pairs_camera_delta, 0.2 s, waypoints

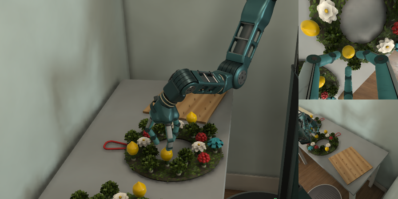R 56 145 1317, 6 89 45, 96 7 -28, 46, tips 0 -31 152, 27 16 152, -27 15 152. Base. Camera 1695, -7 -89 -45

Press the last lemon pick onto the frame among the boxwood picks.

position x=+5 y=-27 z=-18 rotation rx=-0.1 ry=-0.9 rz=-0.5 grip=+2 thumb thumb_x=+0 thumb_y=+0 thumb_z=+0 index index_x=+1 index_y=+1 index_z=+0 middle middle_x=-1 middle_y=+1 middle_z=+0 | base forward=+0 left=+0 turn_left=+0.0
